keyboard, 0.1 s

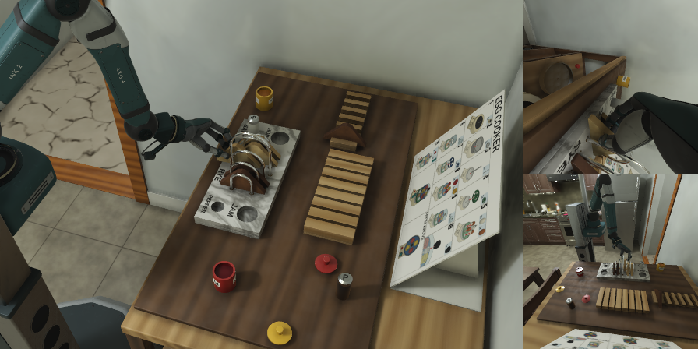R -92 994 1001, 76 59 -27, 31 3 95, 9, tips 15 35 124, 21 59 126, 4 59 126. Base. Camera 1066, 0 73 68, 100 0 0

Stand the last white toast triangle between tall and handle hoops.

> z2 thumb 0 -2 0 index 0 2 0 middle 0 3 0
